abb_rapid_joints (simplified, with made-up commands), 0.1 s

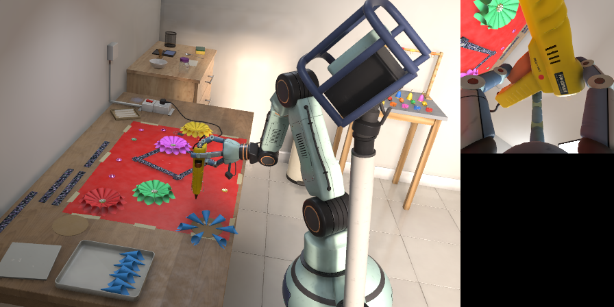R joints 60 22 131 -58 -75 7, 399 -334 966, 98 -8 -18, 20 28 94, 80, tips 0 -54 146, 62 34 148, -16 9 145. Torso joints 158. Base. Camera 218 1137 1722, 4 -89 -45, -99 -11 13
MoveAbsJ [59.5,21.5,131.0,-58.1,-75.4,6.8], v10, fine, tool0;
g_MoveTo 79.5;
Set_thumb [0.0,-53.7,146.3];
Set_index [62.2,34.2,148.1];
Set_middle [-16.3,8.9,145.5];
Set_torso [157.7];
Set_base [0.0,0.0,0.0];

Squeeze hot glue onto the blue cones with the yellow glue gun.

MoveAbsJ [60.5,20.0,135.2,-68.7,-82.5,-1.1], v500, fine, tool0;
g_MoveTo 64.3;
Set_thumb [0.0,-46.0,145.8];
Set_index [57.8,31.9,149.2];
Set_middle [-14.3,2.0,143.5];
